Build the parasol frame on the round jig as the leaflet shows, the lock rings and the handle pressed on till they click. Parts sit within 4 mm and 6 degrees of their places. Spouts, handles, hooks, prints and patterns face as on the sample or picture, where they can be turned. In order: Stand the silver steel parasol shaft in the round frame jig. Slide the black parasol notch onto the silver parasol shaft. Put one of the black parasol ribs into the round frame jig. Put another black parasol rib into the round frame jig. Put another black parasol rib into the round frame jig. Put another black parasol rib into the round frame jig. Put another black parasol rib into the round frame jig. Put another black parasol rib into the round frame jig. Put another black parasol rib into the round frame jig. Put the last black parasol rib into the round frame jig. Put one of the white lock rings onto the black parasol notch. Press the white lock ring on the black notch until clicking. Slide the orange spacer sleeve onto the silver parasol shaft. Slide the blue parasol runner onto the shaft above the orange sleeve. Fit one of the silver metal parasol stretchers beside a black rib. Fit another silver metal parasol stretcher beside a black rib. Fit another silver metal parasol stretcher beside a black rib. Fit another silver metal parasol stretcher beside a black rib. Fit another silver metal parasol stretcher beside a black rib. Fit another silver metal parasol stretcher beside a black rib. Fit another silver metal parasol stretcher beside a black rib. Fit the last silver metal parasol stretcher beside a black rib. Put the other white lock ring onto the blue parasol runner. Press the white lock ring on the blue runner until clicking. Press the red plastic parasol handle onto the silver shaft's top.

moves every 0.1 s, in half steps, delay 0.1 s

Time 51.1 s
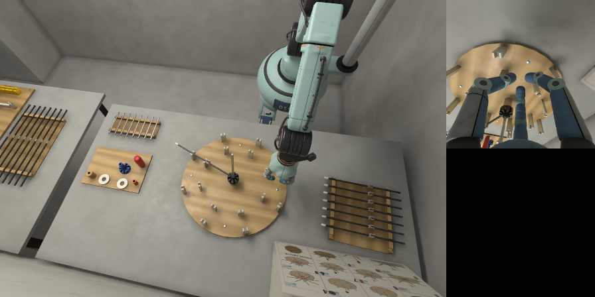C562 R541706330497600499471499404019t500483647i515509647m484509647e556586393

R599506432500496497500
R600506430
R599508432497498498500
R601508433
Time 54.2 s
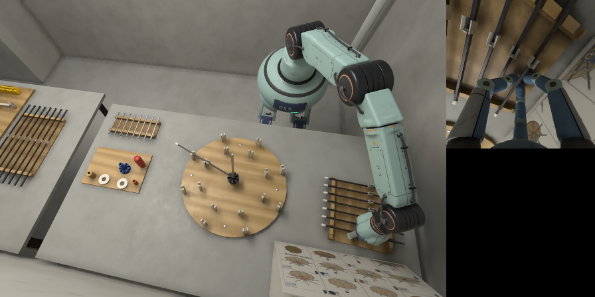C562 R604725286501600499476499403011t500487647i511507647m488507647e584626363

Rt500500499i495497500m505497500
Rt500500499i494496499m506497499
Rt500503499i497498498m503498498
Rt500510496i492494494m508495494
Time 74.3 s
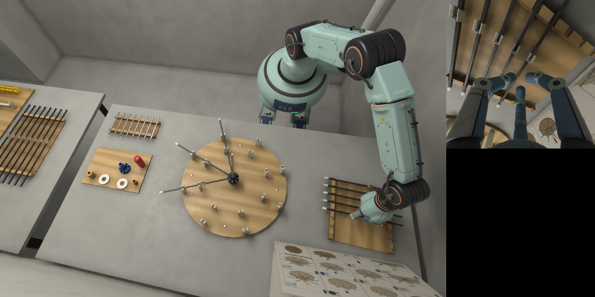C562 R608719301500600499476499403019t500482647i515509646m485509646e584610371

hold
hold
R498506499
R498514499
R497522500
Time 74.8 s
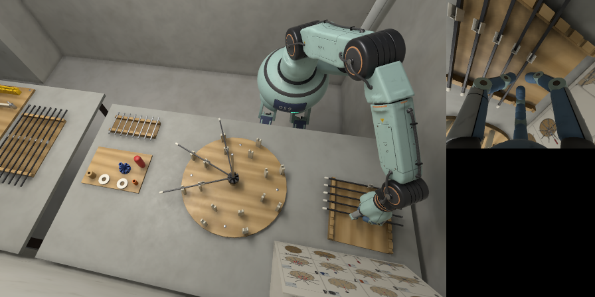C562 R607720301500600499476499403019t500482647i515509646m485509646e584610371

R499524502
R500522500
R500516500
R500508500
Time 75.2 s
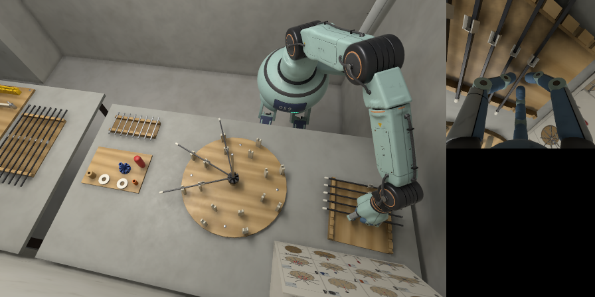C562 R607724301500600499476499403019t500482647i515509646m485509646e584613370

hold
hold
Rt500506499i496498500m504498500
hold
Rt500505500m504498500
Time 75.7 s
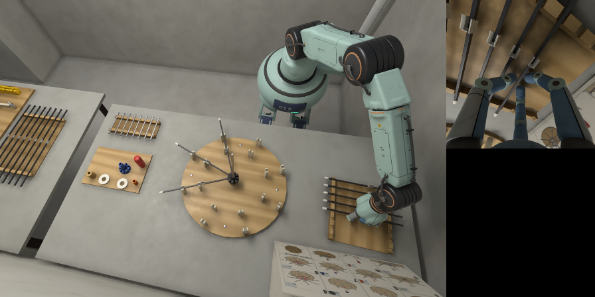C562 R607725301500600499476499403015t500485646i514508646m486508647e584613370

Rt500504500i496498500m504497500
Rt500499500i496498500m504497500
Ri496497500m504497500
Ri496497500m500500499
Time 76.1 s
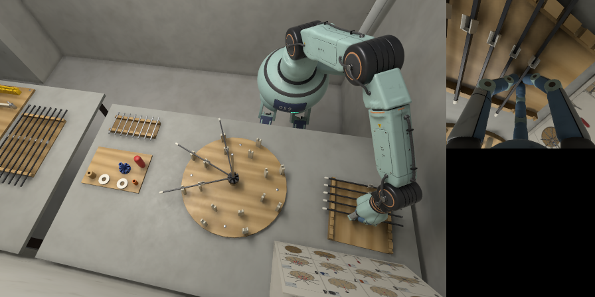C562 R607725301500600499476499403009t500487647i510506647m490506647e584613370

Ri495497500
Ri495497500m498501500
Rt500507497i493495495m508495496
Rt500513494i487491489m516490491
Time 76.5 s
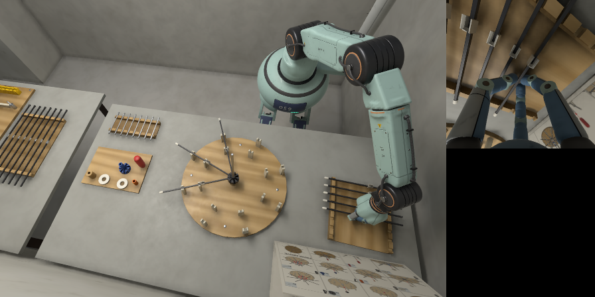C562 R607725301500600499476499403006t500486647i506504648m490506646e584613370

Rt500517491i482489484m521488486
R500488500i482489486m519489487
R500466500
R493448500500498500500
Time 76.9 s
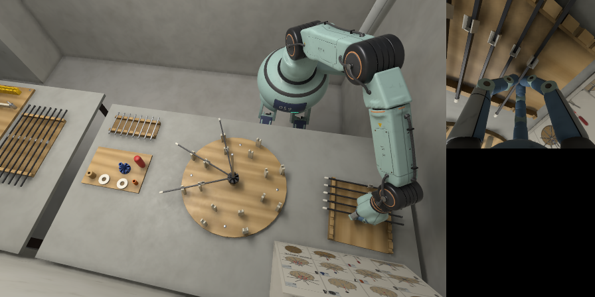C562 R607724301500600499476499403001t500488646i505503645m494504645e584613370

R480438500500496500500
R450446500500492500500
R413462499500486500500
R388476496500482500500
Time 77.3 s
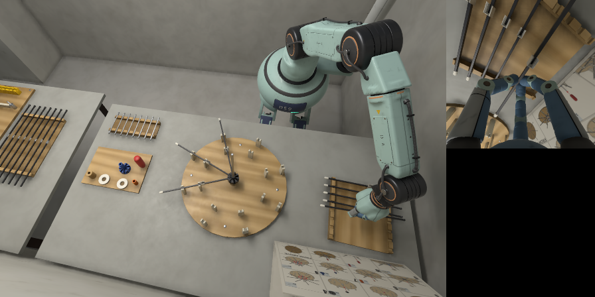C562 R599711301501600498481499402001t500488646i505503645m494504645e581606374

R377484497500480503500
R374488500500474503500
R378488505500468503500
R384488510500458503500
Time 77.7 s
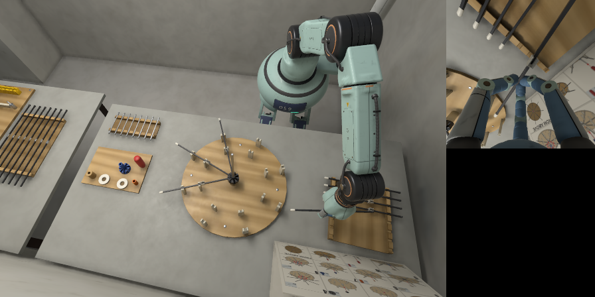C562 R576708301500600498496498400001t500488646i505503645m494504645e569601376

R395484516500444503500
R401484518500434503500
R399484514500434503500
R390486507502442501500
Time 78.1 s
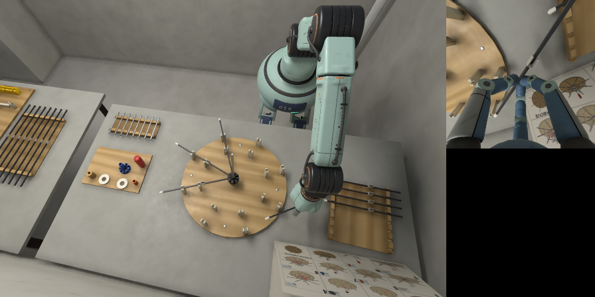C562 R550704304499600498540498408001t500488646i505503645m494504645e559598380

R383488499502454501500
R379490491502464501500
R377492487502472501500
R377494487502476501500
